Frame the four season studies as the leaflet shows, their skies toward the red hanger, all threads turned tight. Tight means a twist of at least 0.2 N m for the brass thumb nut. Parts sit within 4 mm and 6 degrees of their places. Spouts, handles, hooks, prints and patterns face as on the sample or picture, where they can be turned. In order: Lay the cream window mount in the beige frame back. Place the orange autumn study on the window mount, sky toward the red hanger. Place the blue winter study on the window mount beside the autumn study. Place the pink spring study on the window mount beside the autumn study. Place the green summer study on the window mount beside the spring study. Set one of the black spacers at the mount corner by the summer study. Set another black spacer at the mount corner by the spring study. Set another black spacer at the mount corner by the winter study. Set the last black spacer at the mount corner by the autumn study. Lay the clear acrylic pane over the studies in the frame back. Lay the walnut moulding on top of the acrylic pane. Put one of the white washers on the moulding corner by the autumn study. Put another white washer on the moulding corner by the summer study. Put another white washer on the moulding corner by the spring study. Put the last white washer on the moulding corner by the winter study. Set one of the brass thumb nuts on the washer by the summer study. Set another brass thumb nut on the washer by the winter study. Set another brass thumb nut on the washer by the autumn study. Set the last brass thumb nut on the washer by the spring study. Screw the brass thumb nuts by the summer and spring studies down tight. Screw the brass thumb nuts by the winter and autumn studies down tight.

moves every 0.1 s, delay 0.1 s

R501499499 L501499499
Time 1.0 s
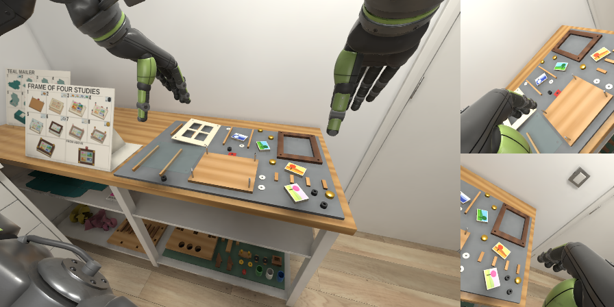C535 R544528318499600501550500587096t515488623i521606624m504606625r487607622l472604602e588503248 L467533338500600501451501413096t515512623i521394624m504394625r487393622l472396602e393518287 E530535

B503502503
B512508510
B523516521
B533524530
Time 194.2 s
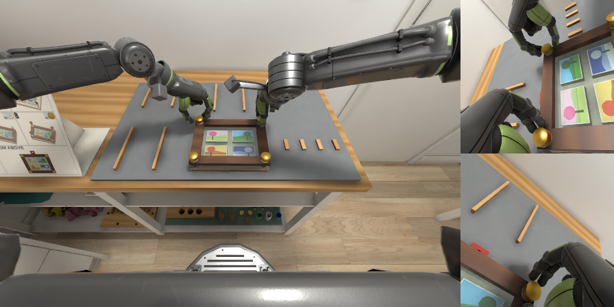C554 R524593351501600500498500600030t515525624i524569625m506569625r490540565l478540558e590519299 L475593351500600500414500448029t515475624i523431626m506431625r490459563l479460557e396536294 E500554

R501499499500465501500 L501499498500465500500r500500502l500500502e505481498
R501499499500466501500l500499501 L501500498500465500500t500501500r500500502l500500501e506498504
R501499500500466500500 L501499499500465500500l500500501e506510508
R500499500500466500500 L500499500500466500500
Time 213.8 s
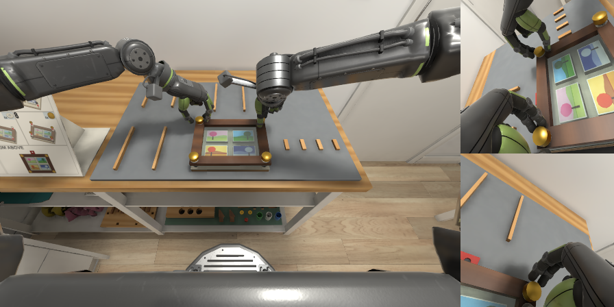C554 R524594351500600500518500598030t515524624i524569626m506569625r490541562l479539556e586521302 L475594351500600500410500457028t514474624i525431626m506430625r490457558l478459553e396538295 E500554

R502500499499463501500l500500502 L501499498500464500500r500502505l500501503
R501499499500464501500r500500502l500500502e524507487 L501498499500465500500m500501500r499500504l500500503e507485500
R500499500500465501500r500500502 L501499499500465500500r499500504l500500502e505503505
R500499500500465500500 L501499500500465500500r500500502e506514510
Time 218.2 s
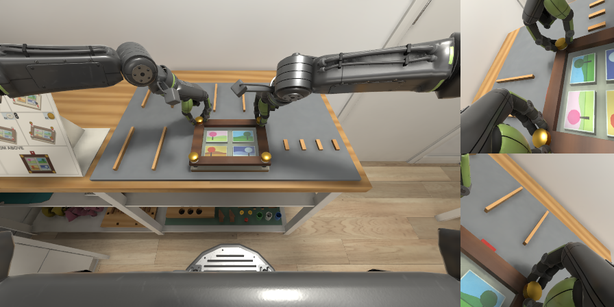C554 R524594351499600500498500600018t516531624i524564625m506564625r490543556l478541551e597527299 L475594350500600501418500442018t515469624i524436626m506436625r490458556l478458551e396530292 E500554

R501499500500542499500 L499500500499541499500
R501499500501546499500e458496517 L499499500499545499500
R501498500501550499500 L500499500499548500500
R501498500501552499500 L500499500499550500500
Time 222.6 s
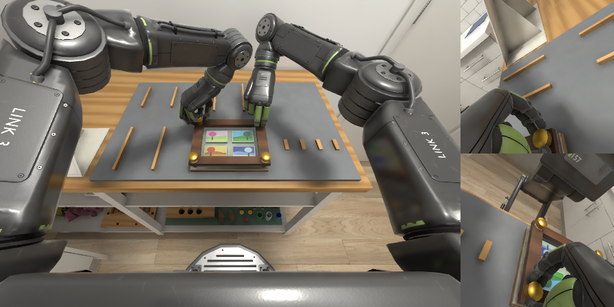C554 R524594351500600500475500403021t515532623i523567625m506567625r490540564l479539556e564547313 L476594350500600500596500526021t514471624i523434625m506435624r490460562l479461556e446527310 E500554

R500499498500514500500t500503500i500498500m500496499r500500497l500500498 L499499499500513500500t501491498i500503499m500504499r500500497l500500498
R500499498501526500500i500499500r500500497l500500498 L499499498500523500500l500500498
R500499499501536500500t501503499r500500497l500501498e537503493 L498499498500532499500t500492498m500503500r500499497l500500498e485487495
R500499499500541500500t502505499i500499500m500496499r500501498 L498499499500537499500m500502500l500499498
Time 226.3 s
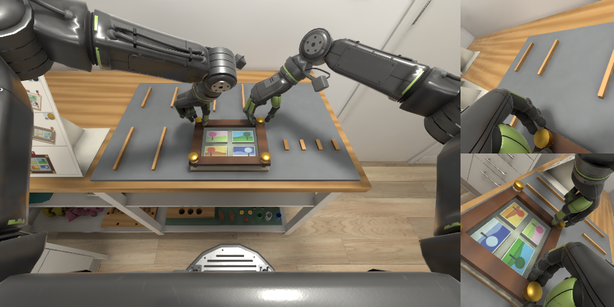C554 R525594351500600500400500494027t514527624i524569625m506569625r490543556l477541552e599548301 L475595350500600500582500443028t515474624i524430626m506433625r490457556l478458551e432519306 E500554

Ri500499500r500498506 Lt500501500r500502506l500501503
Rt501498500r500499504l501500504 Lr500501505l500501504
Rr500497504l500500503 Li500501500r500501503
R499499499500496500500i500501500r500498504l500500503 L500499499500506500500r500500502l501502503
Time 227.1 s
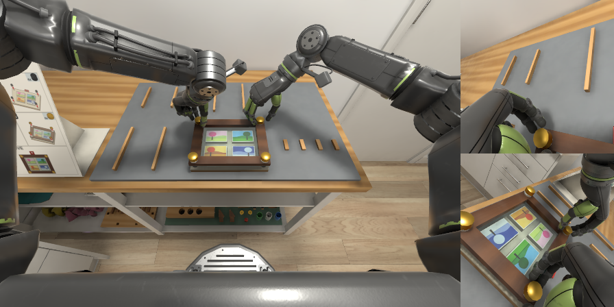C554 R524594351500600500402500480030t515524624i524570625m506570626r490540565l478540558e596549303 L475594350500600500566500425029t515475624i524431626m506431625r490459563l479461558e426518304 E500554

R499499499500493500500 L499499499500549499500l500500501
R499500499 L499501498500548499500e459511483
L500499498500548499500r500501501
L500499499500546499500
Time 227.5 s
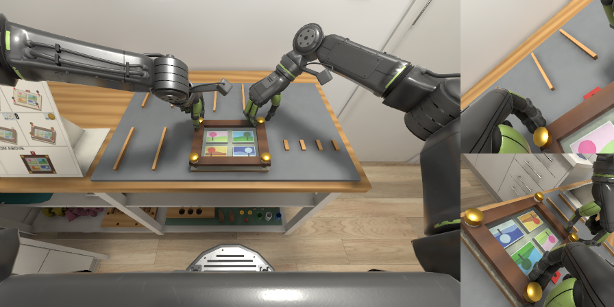C554 R525594351500600500405500468030t515524624i524570625m506570626r490540566l479539559e593549305 L475595350500600500493500400029t515475624i524431626m506431625r490459565l478461559e409520297 E500554

L499499500500541499500e478510489
L499499500500536499500
L500499500500534500500
L501499500501534500500e488528501
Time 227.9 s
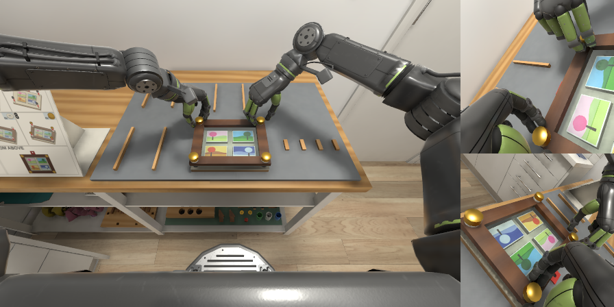C554 R525594351500600500405500468030t515524624i524570625m506570626r490540566l479539559e593549305 L475594350500600499439500421029t515475624i524431626m506431625r490460566l478461559e399524292 E500554

L501499500501534499500e490541505
R500500499 L499499499500532499500
R500501499 L499499499500529500500
R501502499 L500501499500519500500
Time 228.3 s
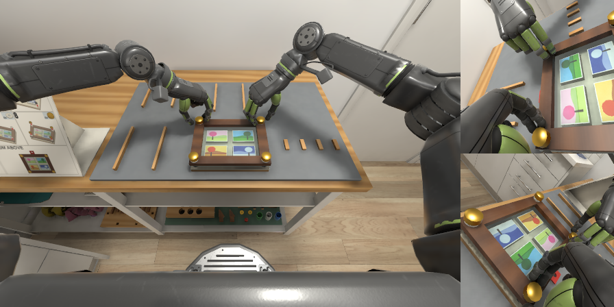C554 R525594351500600500405500468030t515524624i524570625m506570626r490540566l479539559e593549305 L475594350500600500409500458029t515475624i524431626m506431625r490460566l478461559e396537293 E500554

R501503499 L501504499
Rm500499500 L500504499
hold
R501503499500500499500 Li500499500
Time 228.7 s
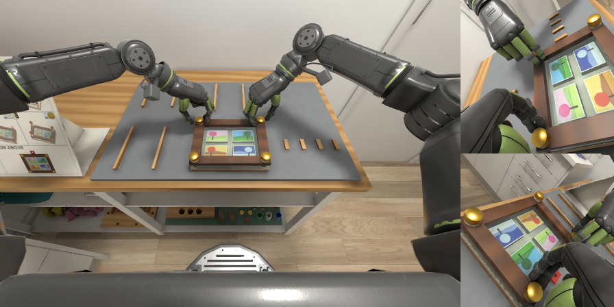C554 R524594352499600500405499468030t515524624i524570625m506570625r490540566l479539559e593550305 L475594351501600500405501468029t515475624i524432625m506431625r490460566l478461559e396540295 E500554

hold
Rt500503500i500497500m500497501 Lt500496500i500503500m500503500
R502500499t500504500i500496500m500496501 L500501499t500494499i500502500m500502500
R502498499t500507500i500493500m500493500 L500499499t501486497i499507499m500505499r500500497l501499498
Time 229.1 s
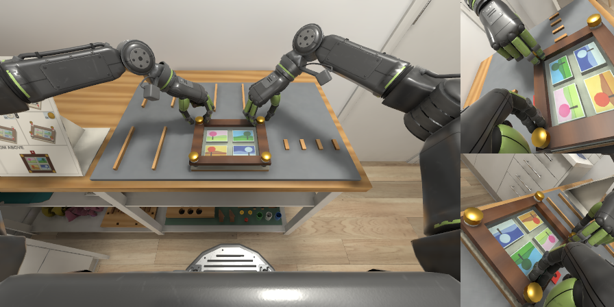C554 R524594352499600500405499468029t515525624i524569625m506569625r490540566l479539559e593550305 L475595351501600500405501468028t515475624i524431625m506432625r490460566l478461559e396541295 E500554

Rt500503500i500499500m500499500 L500498499t502479494i499511497m500509497
Rt501510497i499496499m500496498r500500498l500500499 Lt503475491i498514496m499512496r500500497l501499497
R501499499t502519493i499492497m500491496r500500497l500500497 Lm499511496r500500497
Rt502526490i498487496m499487495 Lt502476491i498514496m499511496l500500498
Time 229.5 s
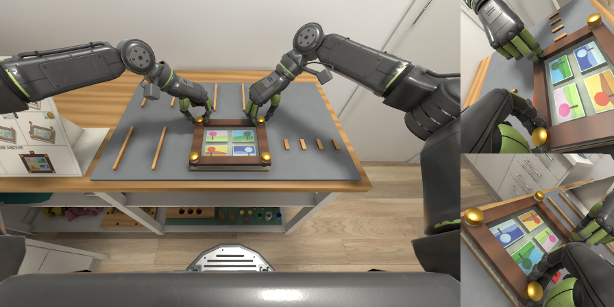C554 R525594351500600500405500468019t516531624i524565625m506565625r490540565l479539559e593549305 L475594350500600499405500468017t515467623i524435625m506436624r490460563l479460557e396540295 E500554

R501498499t502524491m499487495r500500497 L500498499i498514496r500500497l500500498
R502498499i498488496m499487495r500500497l501501498 L498498499t503476490r500500497l500500498
R504498499i498488496m500487495l501501498 L497498499l500499498
R504498499r500500497l501501498 L496498499501501500500i498515495m500511495r500499497l500499498
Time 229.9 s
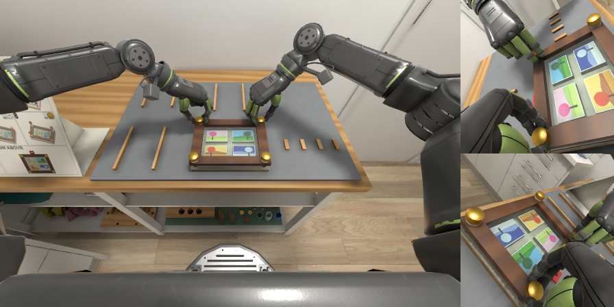C554 R525594351500600500405500468017t516533623i524564625m505565625r490540561l479540556e593550305 L475594350501600500405500468016t515467623i524434625m505436625r490460560l479460554e396540295 E500554

R504498499500506500500i498487496m500486494l500500498e506495496 L496498499501506501500
R504498499500512499500r500500497l500500498 L497498499500512501500t502478491i498517495m500513495l500499498
R504498499501520499500 L498498500500519501500
R504499499501526499500m500484494r499501498l500501498 L498499500500525501500r500499499
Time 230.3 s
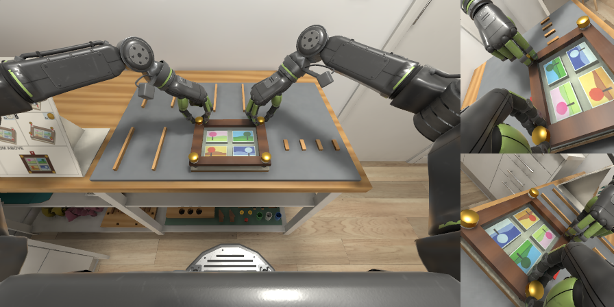C554 R525594351500600500402500479016t514534623i524564625m505566625r491540558l479540553e596549303 L474595350501600500402501480016t517466623i524433626m505435625r490459557l478459552e397542295 E500554

R504499499500529499500 L498498499500528501500t499479491i497518494
R503499499500530499500 L498498499500529500500
R503499500501526499500t505521492r500501499l500501499 L498498499500525500500m501513494r500499499e520503513
R504499500501520499500e509489492 L498498499500520501500
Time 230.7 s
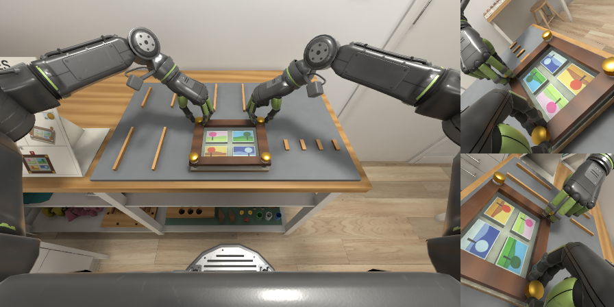C554 R525594351499600500402500520016t513534623i524564625m505566625r490541557l478541552e603547298 L474595351501600500402501520015t518465623i524434625m505436625r490458557l478458551e403546300 E500554

R504499500500512499500 L498498498500512501500t498479492r499499499
Rt505521492i497485495r500502499
R503499500
hold
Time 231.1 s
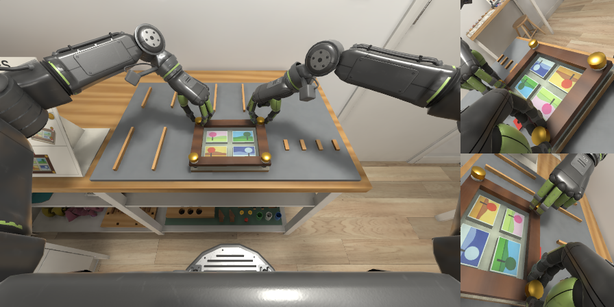C554 R525594351499600500406499533016t514535623i525565625m505566625r490543556l478542551e606544296 L474595351501600500406501533016t517466623i524434625m505436625r490457556l478458551e407547303 E500554

L498498498500501501500
R504499500501506499500 L498498499500505501500t497479491i497516495
R504499500501511499500 L497498499500511501500
R504499500500517499500 L497498499501517501500
R504499500500523499500t506520492 L498498499501522501500
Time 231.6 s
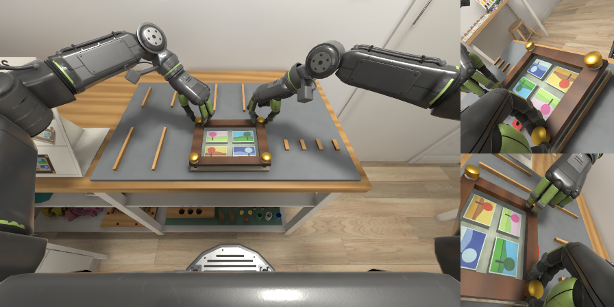C554 R525594351499600500408499539016t514535623i525565625m505566625r490543556l478542551e607543295 L474595351501600500408501540016t516466623i524434625m505435625r489457556l478458551e410547304 E500554

R504499500500522499500 L498498499500521501500
R504499500500517499500e500489498 L497498499500517501500
R503499501500511499500 L497498498500510501500
hold
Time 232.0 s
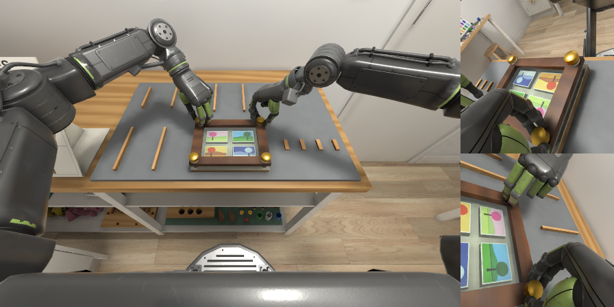C554 R525594350499600500421499561016t515534623i525565625m505565625r490543556l478542551e607539294 L475595351501600500421501562016t515466623i524434625m505435625r489457556l478458551e417548308 E500554

hold
R504499500500506498500 L497497499500505501500
R504499500500511498500 L497497499500510501500
R504499500501515499500 L497498499500514501500
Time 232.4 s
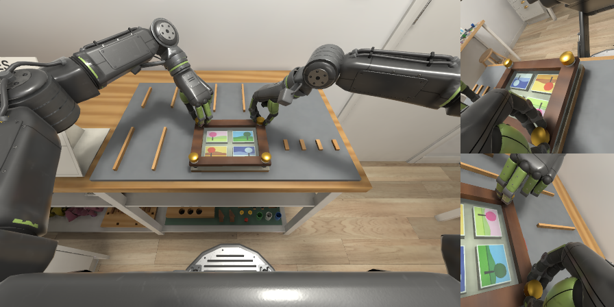C554 R525594351499600500426499568015t516534623i525565625m505564625r490543556l478542551e607538294 L475595351501600500426501567016t515466623i524435625m505435625r489457556l478458551e419548308 E500554

R504499500501518499500 L497498499501516501500
R504499501500517499500 L497497498501515501500
R503499501500513498500 L496497498500512501500
R503499501500508498500m501488495 L496498499500507501500e508495501
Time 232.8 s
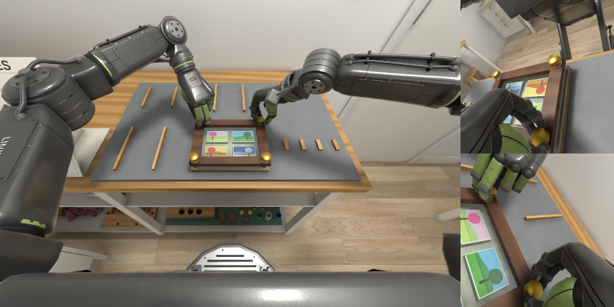C554 R525594350499600500443499582015t516534623i525565625m505563625r490543556l478542551e606536294 L475595351501600500442500581016t515466623i524435625m505435625r489457556l478458551e425548310 E500554

hold
hold
hold
hold
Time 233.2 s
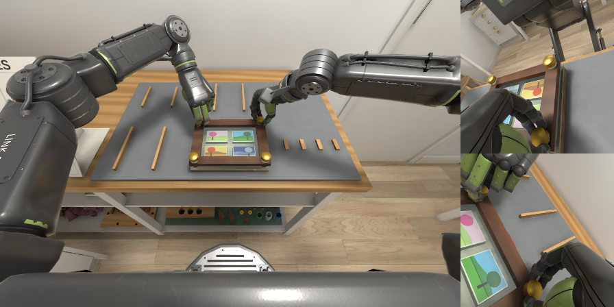C554 R525594351499600500448499585016t516534623i525565625m506564625r490543556l478542551e605535294 L475595351500600500446500584016t515466623i523435625m505435625r489457556l478458551e427547311 E500554

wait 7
R502499500 L498497498
R501499500 L499497498
R500499500 L500497499
R499499500t503522491i496484494m499489495 L501497499
hold
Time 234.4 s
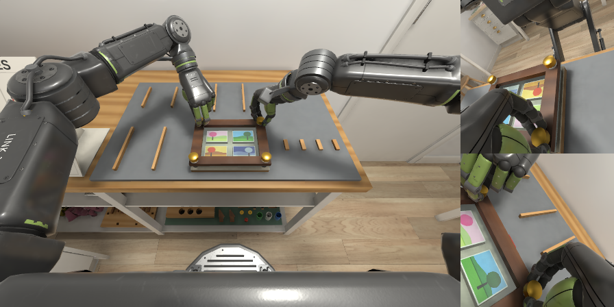C554 R525594351500600500448500585016t516533624i525564625m507563625r490543556l478542551e605535295 L475595351500600500446500584016t515467623i524436625m505436625r489457556l478458551e427547311 E500554

hold
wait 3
L500496498
L501495498
hold
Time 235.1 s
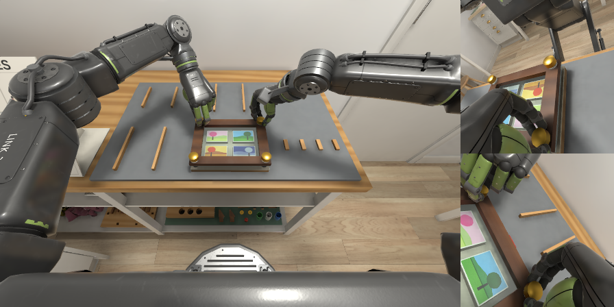C554 R525594351500600500448500586016t515532624i524563624m505563624r490543556l478542551e605535295 L475595351500600500446500584016t515468624i524436625m506437624r489457556l478458551e428547311 E500554

hold
Li498513495m500510495
hold
Rt504520493i497489496m500492496 Lt499481493i498511496m500508496
Rt501508498i499496499m500497499 Lt499493498i499504499m500503499
Rt500499500i500501500m500501500 Lt500501500i500499500m500499500
Rt500497500i500503500m500503500 Lt500503500i500497500m500497500
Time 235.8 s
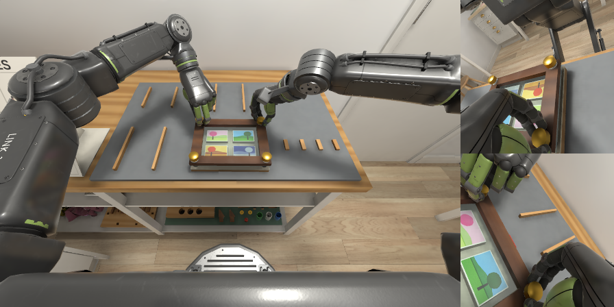C554 R525594351500600500448500586017t515531624i524563624m505563624r490543556l478542551e605535295 L476594351500600500446500584017t515469624i524436625m505437625r489457556l478458551e428546311 E500554

Rt500496500i500505500m500504500 Lt499504500i500495500m500495500
Ri500503500
Ri500502500 Li500498500m500499500
Rt501497500i500500501m500501500r500499502l500499501 L499500499
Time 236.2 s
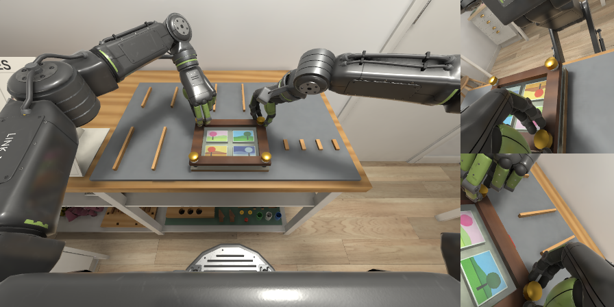C554 R525594351500600500448500586025t514527624i524568625m505567625r490543556l478542551e605535295 L476594351500600500447500585027t515473624i524431625m505432625r489457556l478458551e428546311 E500554

Rm501501500l500500503 Lt500502500m501500500r500500503l501502502
R499498499 L499499499r500501504l501502503
Rr500499502l500500502 Lm501498500r500502507l501502506
hold
Rr500500502l500499501 Lr500500504
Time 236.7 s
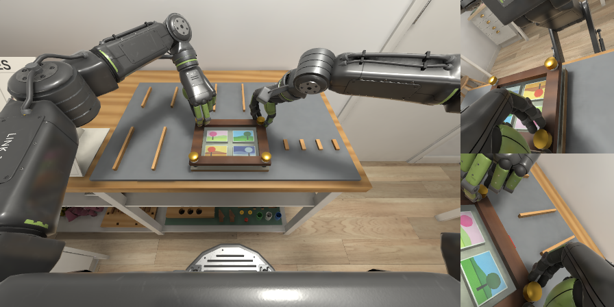C554 R525594351500600500448500586028t515525624i524567625m506568625r490542558l478542554e605535295 L475594351500600500447500585028t515475624i524431625m506431625r490459561l479461556e428546311 E500554

Rr500500502 Lt500501500r500500502l500500502
Lr500500502l500500502
Rm500501500r500500502l501500501
Ri499501500r500498503l500500502 Lr500500502
Rr500498503 Lm500500501
Rm500501501r500499503 L499500499
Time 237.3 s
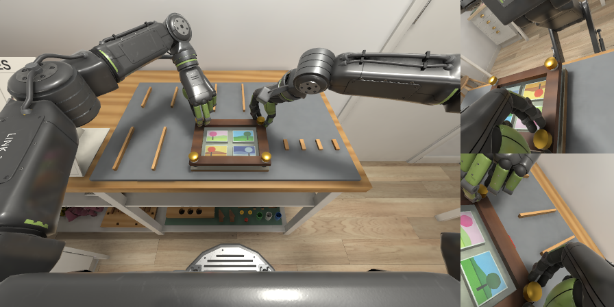C554 R525594351500600500448500586028t515525624i524568625m506569625r490541562l478541555e605535295 L475594351500600500447500585030t514475624i524431625m506431625r490459565l478461559e428546311 E500554

Ri500501500r500500503l501498503
hold
Lr500501500
hold
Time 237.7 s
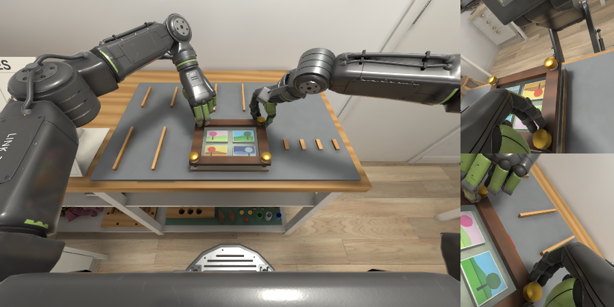C554 R525594351500600500448500586029t515525624i524569625m506570626r490540566l479539559e605535295 L475594351500600500447500585030t514476624i524431625m506430626r490459566l478461559e428546311 E500554

R500498499500496500500 L499499498500495500500
R500498499500486500500e502499498 L499500498500486500500
R500499499500476500500 L499500498500477499500
R499499499500469501500 L499500498500469499500
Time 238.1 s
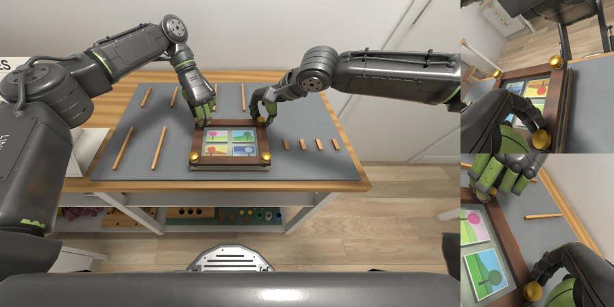C554 R525594351500600500437500578030t515525624i524569625m506570626r490540566l479539559e605535295 L475594351500600500436500576030t514476624i524431625m506430626r490460566l478461559e425547310 E500554

R499499499500464501500e501523504 L499500498500465500500e466499487
R499498500500460500500 L499499499500462500500
R500499499500458500500 L499499499500460500500
R500499499500457501500 L499499498500458500500e466493480
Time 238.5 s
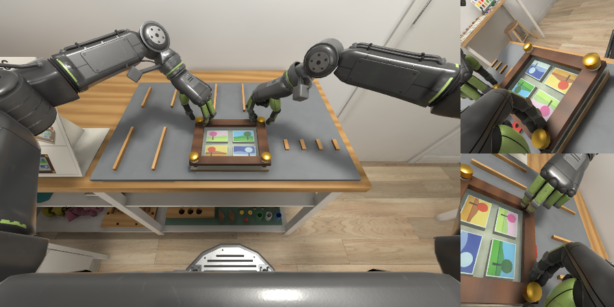C554 R525594351500600500406500535030t515525624i524569625m506570626r490540566l479539559e606542296 L475594351500600500406500533030t514476624i524431625m506430626r490460566l478461559e410546305 E500554

R500499499500457501500 L499499498500458500500
R499498500500462500500 L500499498500464499500
R499500499500471500500 L501499499501472499500e487486488
R500499499500484500500 L501498499501484500500
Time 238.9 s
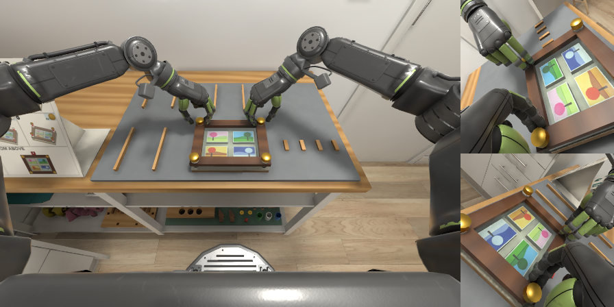C554 R525594351500600500403500478030t515525624i524569625m506570626r490540566l479539559e597549303 L475595350500600500402500478030t514476624i524431625m506431626r490460566l478461559e398543297 E500554

R501499499500494500500 L500498498500494500500
hold
hold
hold
hold
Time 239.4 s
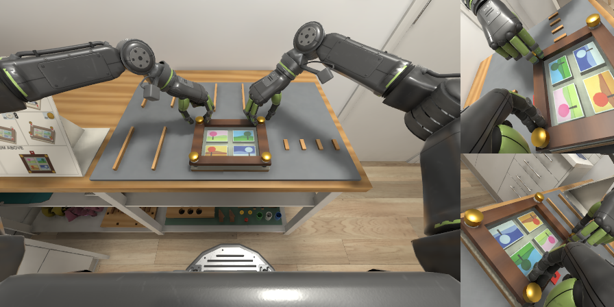C554 R525593351500600500405500468030t515525624i524569625m506570626r490540566l479539559e593550305 L475594350500600500405500468030t514476624i524431625m506431626r490460566l478461559e396540295 E500554

hold
R501500499
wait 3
R501500499i500499500m500499500 L501499500i500499500m500501499
Rt500506499i500496499m500496498r500500499 Lt501494499i499502500m500504499r500500499l501500499
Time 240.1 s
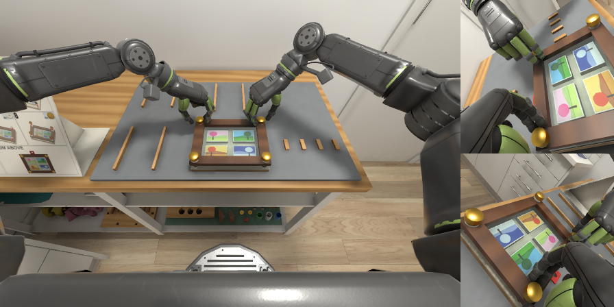C554 R525594351500600500405500468030t515525624i524569625m506570626r490540566l479539559e593550305 L475594350500600500405500469030t514476624i524431625m506431626r490460566l478461559e396540295 E500554

Rt500503501i500495500m500495500r499500500 L501500499t501496501i500504501m500505500r500499500l501500500
Rt500509501i500495500m500495500 Lt501496500i500504500m500502500
Rt500504501i500501501r500500501 Lt501491498i500504499m500504499r500500499l500500499
Rt500504500i500502500m500501500 L500499499t502481493i499508497m499509496r500500497l500500497
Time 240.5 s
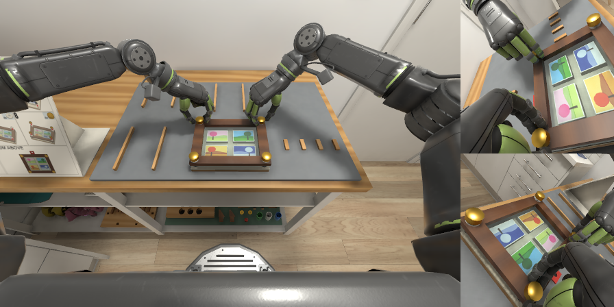C554 R525594351500600500405500469022t515529624i524565626m506566625r490540566l479539559e593550305 L476594350500600500405500469023t515472624i524434626m506434625r490460566l479461559e397540295 E500554

Rt501508497i499494498m500495498r500500499 Lt502477491i498510496m499512495
Rt501517494i499489497m500491496r500500497l501500497 Lt502479492r500500497
Rt501511496i499492498m500492497 Lt501481494i499510498m500512496r500500497l501499498
R501499498t501514495i499492498m500492497r500500497 Lt501479492i499510497l501499498
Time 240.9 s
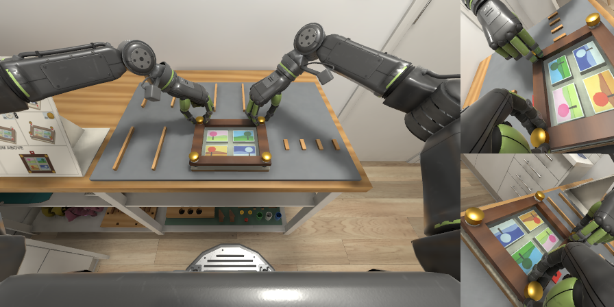C554 R525594351500600500405500469018t515532624i524565625m506564625r490540564l479539558e593550305 L476595350500600500405500469017t516467623i523436624m506435624r490460562l479461556e397540295 E500554

R502499498t502517494i498491497m499492497r500500497l501501497 L499498500t502478491i499511497m500513495r500500497l501499498
R503499498t502520493i498490497m499490496 L498498499t501484495i499507498m500509497r500499497l500500498
R504499499t503522492i498488497m499489496r500500497 L496498499l500500498
R505499499500501499500t503524491i498486496m500487495r500500497l500500498 L496498499500501501500t501482493i498509497m500511495r500499497l500500498
